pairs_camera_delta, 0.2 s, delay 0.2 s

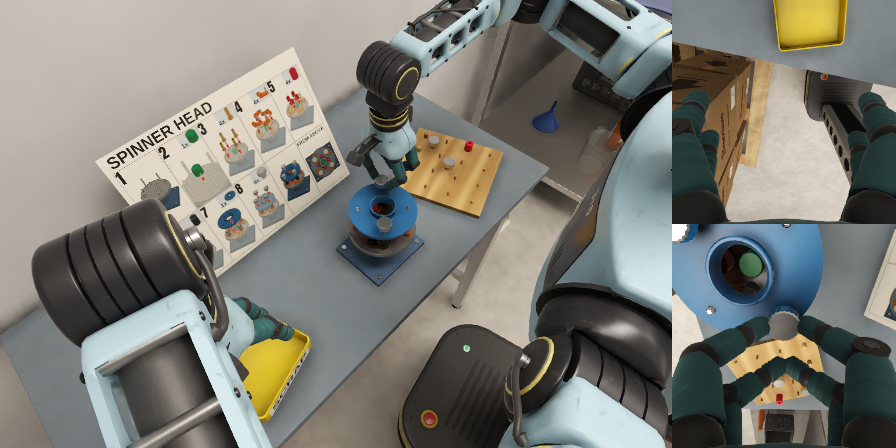R 96 -94 756, 11 51 85, -72 -55 42, 18, tips 18 -17 131, 19 17 131, -19 6 127, -19 -5 127. L -107 151 416, 5 56 82, 57 -69 44, 112, tips 19 66 131, 19 -66 131, -19 -66 131, -19 66 131. Base. Camera 739, -5 -56 -82

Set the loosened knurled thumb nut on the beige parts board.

R: position x=-20 y=-3 z=+2 rotation rx=-3.4 ry=-38.3 rz=-55.4 grip=-14 thumb thumb_x=+0 thumb_y=+17 thumb_z=-7 index index_x=+0 index_y=-25 index_z=-12 middle middle_x=+0 middle_y=-13 middle_z=-7 ring ring_x=+0 ring_y=+13 ring_z=-7 | L: position x=+0 y=+0 z=+0 | base forward=+0 left=+0 turn_left=+0.0
